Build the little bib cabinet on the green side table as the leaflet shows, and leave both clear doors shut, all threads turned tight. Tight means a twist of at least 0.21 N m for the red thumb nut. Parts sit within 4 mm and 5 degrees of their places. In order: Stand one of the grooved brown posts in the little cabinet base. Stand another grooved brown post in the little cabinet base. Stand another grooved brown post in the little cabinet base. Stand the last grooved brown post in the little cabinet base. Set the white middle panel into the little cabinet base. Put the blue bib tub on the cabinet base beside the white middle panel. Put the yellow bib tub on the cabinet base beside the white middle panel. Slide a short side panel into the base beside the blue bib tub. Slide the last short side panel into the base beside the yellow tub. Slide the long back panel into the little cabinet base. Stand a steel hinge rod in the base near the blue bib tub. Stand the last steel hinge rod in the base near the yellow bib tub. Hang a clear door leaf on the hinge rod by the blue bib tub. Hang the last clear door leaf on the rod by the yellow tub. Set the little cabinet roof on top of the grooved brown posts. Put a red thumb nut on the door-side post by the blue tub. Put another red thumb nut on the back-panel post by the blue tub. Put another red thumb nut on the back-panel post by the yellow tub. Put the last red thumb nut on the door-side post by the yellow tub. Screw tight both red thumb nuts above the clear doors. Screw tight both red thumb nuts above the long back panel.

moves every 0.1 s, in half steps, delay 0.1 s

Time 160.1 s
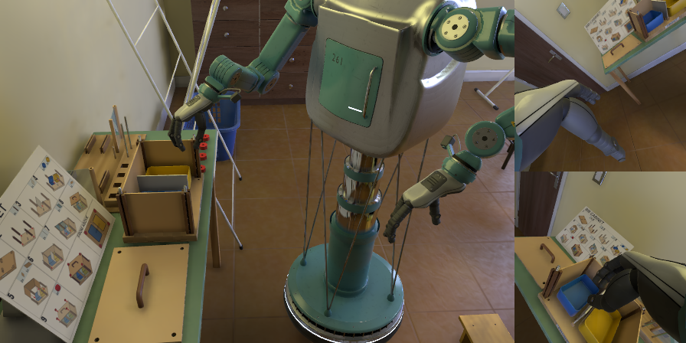C535 R458656506494597478411485458024t515527624i524566626m507566625e503641591 L590655428500600500591500540096t515512623i521394624m504394625e668561440

B470483531
B479488522
B489494512
hold
hold
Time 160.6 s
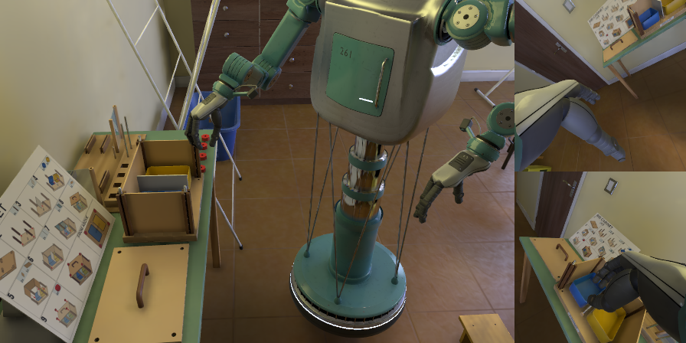C535 R465656507496597477414485451024t515527624i524566626m507566625e504641596 L603655439500600499588500547096t515512623i521394624m504394625e680561457

hold
hold
hold
hold
hold
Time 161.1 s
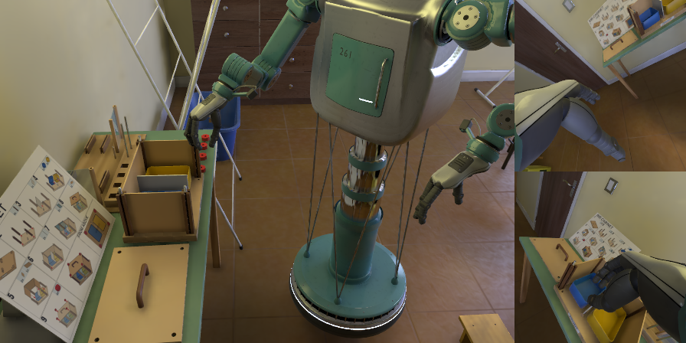C535 R465656507496597477414485451024t515527624i524566626m507566625e504641596 L603655439500600500588500547096t515512623i521394624m504394625e680561457

Rt500499500i499502500
Rt500492502i499511502m499494496
Rt500478502i497525502m498480478
Rt500469500i495531499m499477460
Rt501469497i496527496m499487459
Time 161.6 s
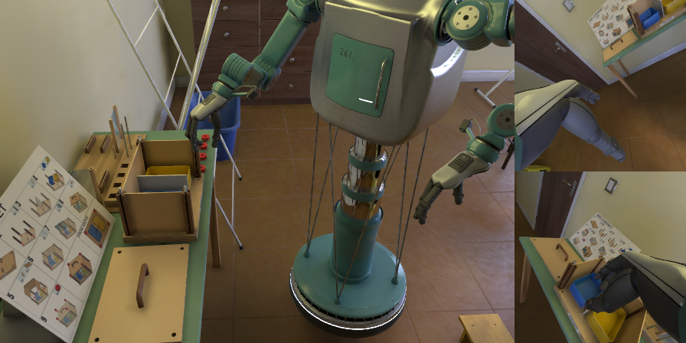C535 R465656507496597477414485451039t515514626i523583628m507552611e504641596 L603655439500600500588500547096t515512623i521394624m504394625e680561457

Ri496517496m501497473
Ri495508498m501500488
Rm501500495
hold
R495500503t499509501i499496501
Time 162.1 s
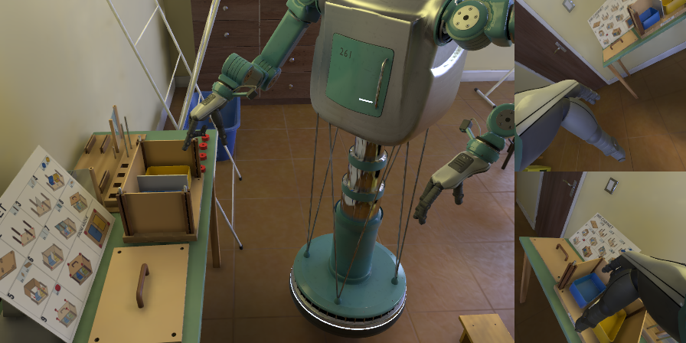C535 R465656507496597477414485451071t516488623i515605624m506544575e504641596 L603655439500600500588500547096t515512623i521394624m504394625e680561457

R484502512500502500500t499515501i500491501
R465506527500506500500t500515499i500488501
R442512546500510498500t500511494i500490499
R424514561500514498500t500511487i500490492
R415516568500514498500t500510484i500489484
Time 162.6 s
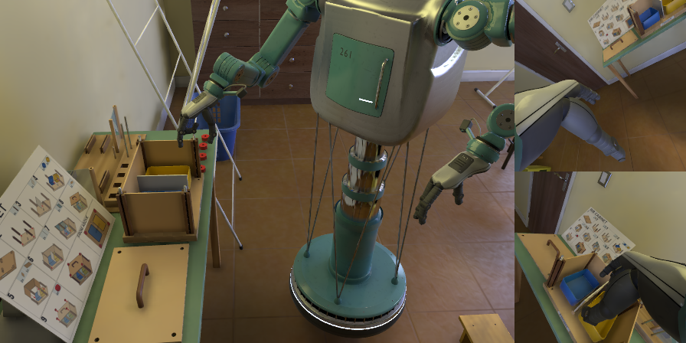C535 R456658514496597478411486456045t515507621i515590625m507544574e503640600 L603655439500600500588500547096t515512623i521394624m504394625e680561457

R412516571500514498500t501510488i501490484
R412514571502514500500t501512494i501491490
R412514569502516500500t501510498i501490497
R412516569500516498500t501512499i501490499
R410516571500516498500t501507499i501494499e478476523
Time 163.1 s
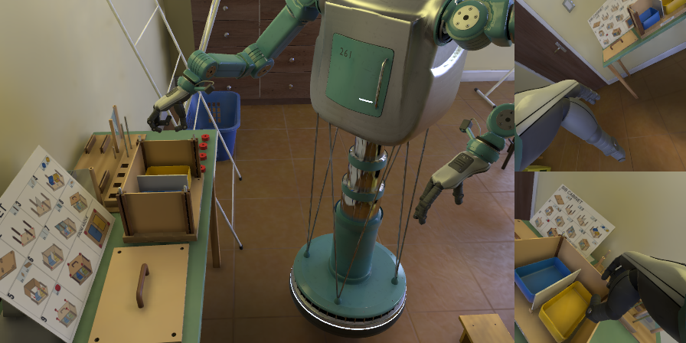C535 R430663534494598479405488470017t517525607i517570608m507544574e498635610 L603655439500600500588500547096t515512623i521394624m504394625e680561457

R412516571500516500500i501494500e475474518
R412514569502514500500t500497500i500499499
R412514569502514498500t500494500i501496499m500500499
R410514571500516498500t500498500i500498500m499500500
R412516569500516500500t500503500
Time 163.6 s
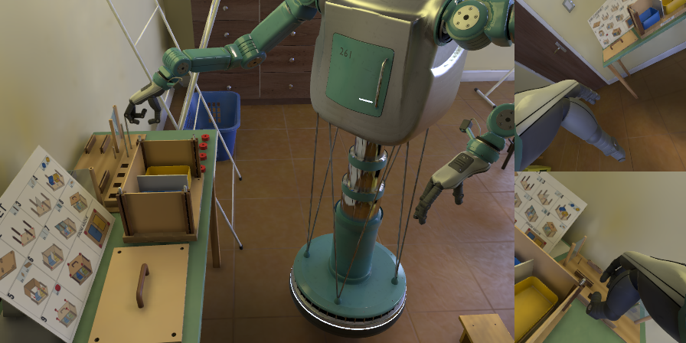C535 R407667553494598481402490483014t517525606i518564607m506544574e491628612 L603655439500600500588500547096t515512623i521394624m504394625e680561457

R415516568500514500500m500500501
R419516564502514500500t500501500i500499500
R433516552502512500500t500502499i500496499m500500499
R456514534500508500500t500501500i500499500m500500501
R477510517t500502499i500498499m500500499
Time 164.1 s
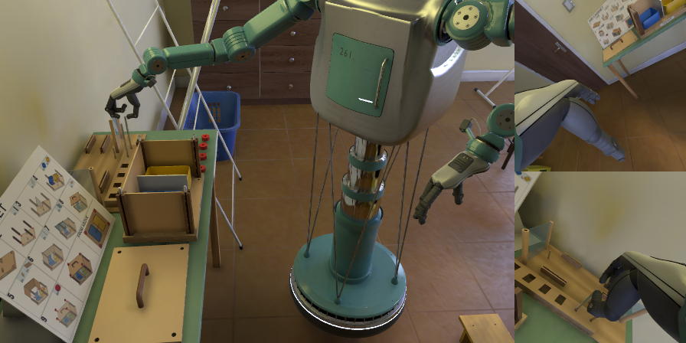C535 R389671568492598482401491493009t517529606i518562607m506544574e484622608 L603655439500600500588500547096t515512623i521394624m504394625e680561457

R491506507t501501500i500501500m500500501
hold
Rt500500501
hold
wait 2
R500504498
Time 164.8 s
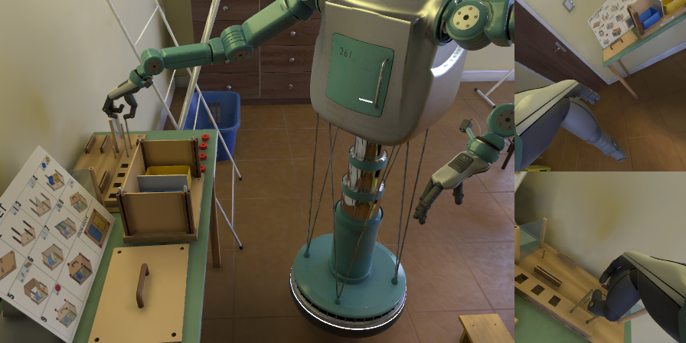C535 R387672569492598482401491494008t518531607i518563607m506544574e482620606 L603655439500600500588500547096t515512623i521394624m504394625e680561457

R500510498
R498516498502502500500
R499520496
R499522496
R499522496500500502500
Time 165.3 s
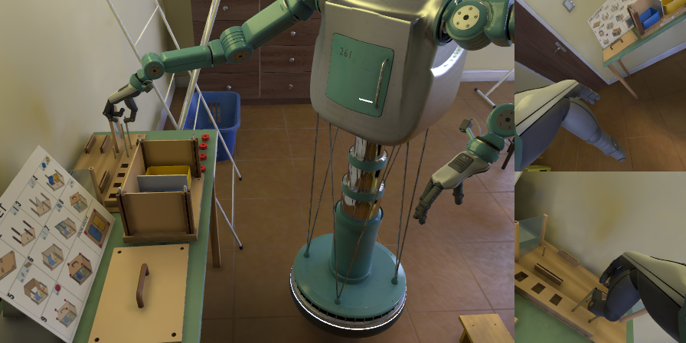C535 R387675569492598483401491495008t518531607i518563607m506544574e482620604 L603655439500600500588500547096t515512623i521394624m504394625e680561457

R498518498
R500514498
hold
R500502500
hold
